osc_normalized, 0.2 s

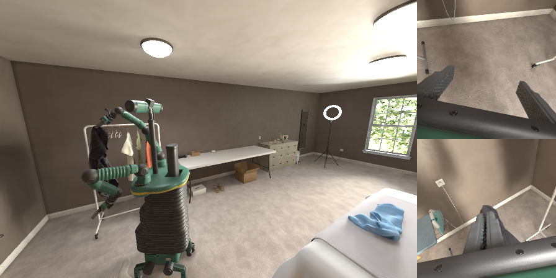R 573 -33 826, 82 9 -57, 12 -99 0, 4. L 454 215 115, 71 0 -71, 0 -100 0, 109. Base. Camera -530 1248 916, 4 -99 -17, -100 -3 -2

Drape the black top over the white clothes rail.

[-0.005, 0.012, 0.003, 0.000, 0.000, 0.000, 0.93, -0.003, 0.006, 0.000, 0.000, 0.000, 0.000, -0.97, 0.304, 0.167, -0.119]
